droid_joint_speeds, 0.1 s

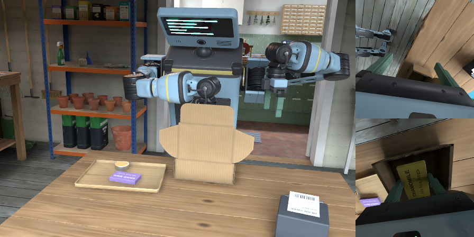R joints 118 2 -83 78 87 -96 76, 504 60 111, 0 1 -100, 0 100 1, 63. L joints 151 63 -99 123 113 -99 -15, 392 288 230, -2 0 -100, 97 26 -2, 110. Torso joints 380. Camera 1634 141 513, -95 -16 -26, -17 98 3

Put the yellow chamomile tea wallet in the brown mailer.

[-0.04, -0.01, -0.02, -0.03, -0.04, 0.03, -0.02, 0.44, 0.00, 0.00, 0.00, 0.00, 0.00, 0.00, 0.00, 0.00, 0.000]
